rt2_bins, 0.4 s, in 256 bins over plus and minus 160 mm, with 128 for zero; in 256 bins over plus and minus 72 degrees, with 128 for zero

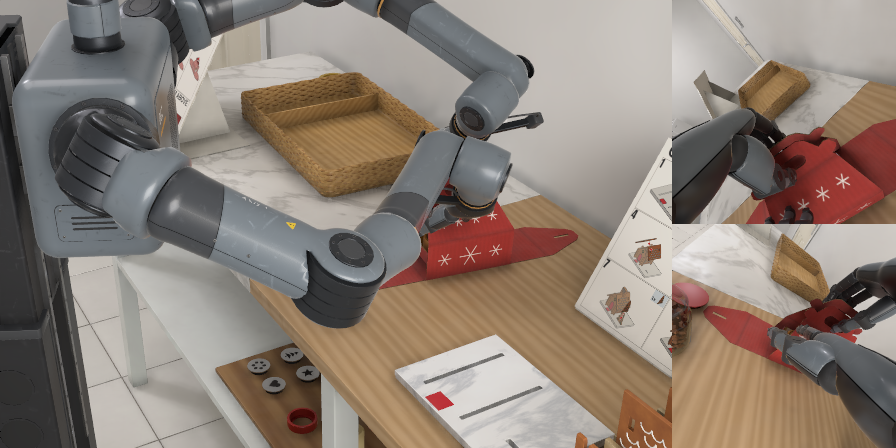R 541 64 88, 0 -7 -100, -2 100 -7, 47, tips 71 87 86, 34 146 92, 6 155 99, -22 147 93. L 573 219 141, 0 5 -100, 27 -96 -5, 18, tips 17 -32 123, 26 -71 124, 6 -63 124, -14 -62 121. Base. Camera 294 -1276 902, 4 87 -48, 100 -5 -1

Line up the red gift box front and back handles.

0 128 129 127 128 128 128 129 128 128 128 128 128 128 128 129 127 128 128 128 128 128 128 128 128 128 172 128 135 128 128 129 128 128 119 128 127 120 128 128 128 128
